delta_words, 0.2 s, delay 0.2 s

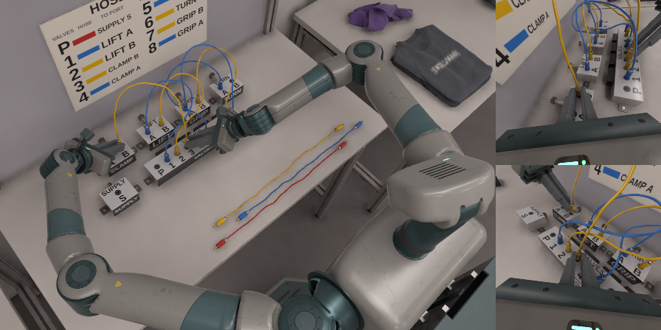R -77 1121 730, -74 66 11, 15 0 99, 13. L -294 1121 705, 33 65 68, 90 0 -44, 13. Base. Camera 2038, 8 86 50, 100 -9 0

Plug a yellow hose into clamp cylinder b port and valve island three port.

R right 1 down 25 tipright 1 close 13 L right 1 down 26 tipaway 0 close 13 B500500500
